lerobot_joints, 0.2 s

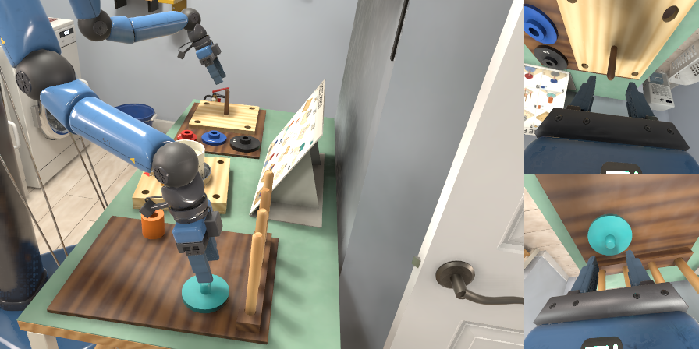R joints 35 20 63 7 -69 -27, 521 -495 95, 26 -5 -96, 18 98 0, 50. L joints 32 7 90 21 -75 -43, 531 405 168, 49 -9 -86, 17 98 0, 55. Torso joints 830. Base. Camera 529 -1092 664, 11 85 -51, 99 -8 9
{"right_j1.pos": 35.1, "right_j2.pos": 19.7, "right_j3.pos": 63.4, "right_j4.pos": 6.8, "right_j5.pos": -69.3, "right_j6.pos": -26.6, "right_grip.pos": 53, "left_j1.pos": 31.7, "left_j2.pos": 7.0, "left_j3.pos": 90.1, "left_j4.pos": 20.5, "left_j5.pos": -74.7, "left_j6.pos": -43.2, "left_grip.pos": 59, "t1.pos": 830.1, "forward.pos": 0.0, "left.pos": 0.0, "turn_left.pos": 0.0}

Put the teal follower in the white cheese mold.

{"right_j1.pos": 35.1, "right_j2.pos": 20.8, "right_j3.pos": 57.5, "right_j4.pos": 7.1, "right_j5.pos": -64.6, "right_j6.pos": -27.2, "right_grip.pos": 38, "left_j1.pos": 31.7, "left_j2.pos": 7.0, "left_j3.pos": 90.1, "left_j4.pos": 20.5, "left_j5.pos": -74.7, "left_j6.pos": -43.2, "left_grip.pos": 59, "t1.pos": 830.1, "forward.pos": 0.0, "left.pos": 0.0, "turn_left.pos": 0.0}
